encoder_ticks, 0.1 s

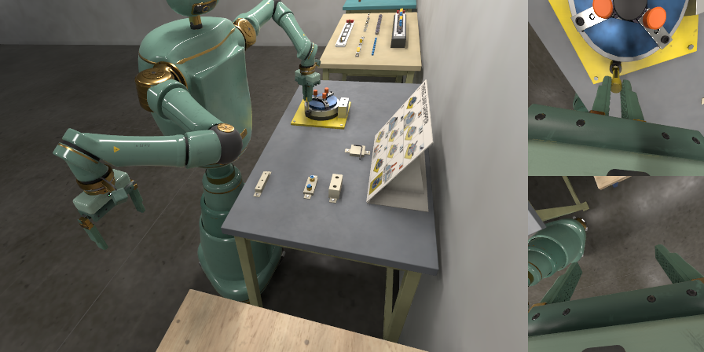R joints 83 17 78 118 39 139 -7, 162 -579 274, 0 0 -100, 0 -100 0, 110. L joints 36 101 -62 134 96 -74 125, 251 413 127, 0 0 -100, 91 -42 0, 15. Torso joints 419. Base. Camera 732 -873 805, -40 67 -63, 89 44 -10
2992,2244,2930,3389,2487,3633,1968,110,2454,3193,1344,3573,3142,1209,3470,15,419,0,0,2048

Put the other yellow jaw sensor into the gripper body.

2992,2244,2930,3389,2487,3633,1968,110,2452,3193,1341,3571,3139,1214,3467,0,419,0,0,2048
